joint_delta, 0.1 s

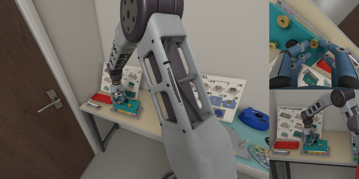R joints -11 32 100 0 48 -79, 838 110 99, 1 0 -100, 0 100 0, 23, tips 18 -20 147, 18 19 147, -18 16 146, -18 -16 146. Torso joints 410. Base. Head -18 33. Camera 296 162 541, 80 -26 -54, -31 -95 0

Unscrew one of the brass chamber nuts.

R503500499499501579483t500509497i500487495m500488495r500512495 B500500500 E501500
